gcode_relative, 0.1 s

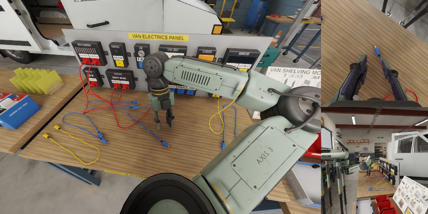R 531 38 121, -21 -15 -97, -56 83 -1, 36. Base. Head 8 46. Camera 236 12 530, 69 10 -72, 15 -99 0

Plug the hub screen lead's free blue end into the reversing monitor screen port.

G91 G1 X-7.1 Y0.1 Z-10.4 A-0.1 B0.1 C6.6 S36.3
